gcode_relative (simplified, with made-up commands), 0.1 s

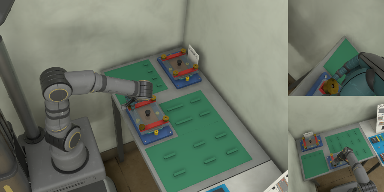R 347 92 860, 0 0 -100, -8 100 0, 17, tips 13 18 105, 13 59 105, 5 36 62. Base. Camera 89 -765 1923, 23 62 -75, 94 -35 0

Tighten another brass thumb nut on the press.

G91 G1 X0.0 Y0.0 Z0.0 A0.0 B0.0 C0.0 S10.1
M100 (thumb) 0.2 1.1 0.1
M100 (index) 0.0 -1.1 0.0
